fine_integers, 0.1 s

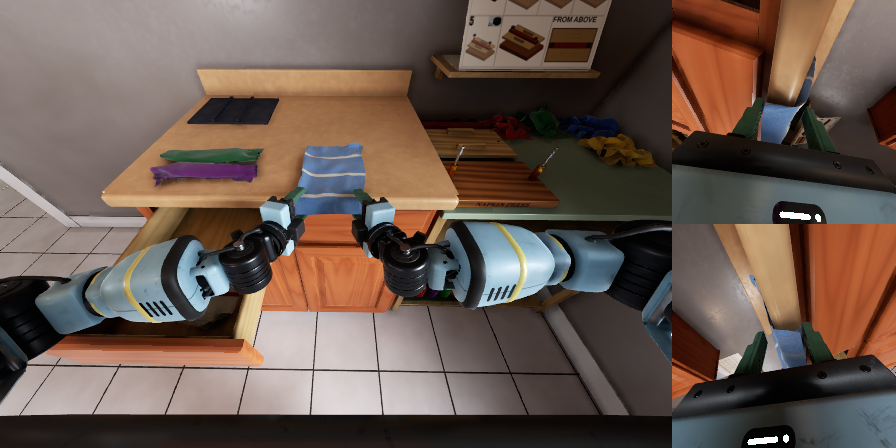R 589 -52 893, 93 28 -22, -23 -1 -97, 50. L 595 83 892, 93 -30 -22, 22 0 97, 55. Base. Head 0 49. Camera 209 0 1257, 66 0 -75, 0 -100 0
58942,-5176,89324,-14766,11661,-8559,5043,59482,8348,89155,14746,11503,8431,5455,0,0,0,6,8484

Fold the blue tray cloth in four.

58948,-5193,89294,-14763,11664,-8563,5043,59083,8252,89050,14758,11425,8447,5406,7,-6,-2,27,8480
